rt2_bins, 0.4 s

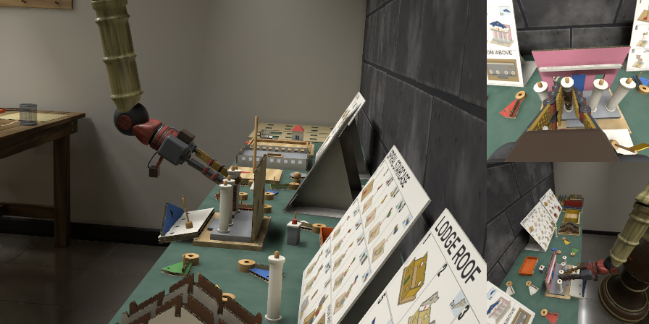R 715 74 110, 81 -29 -50, -34 -94 0, 18. Camera 420 -1356 441, 22 96 -19, 98 -21 4

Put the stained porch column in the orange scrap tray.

0 127 124 152 139 128 124 233
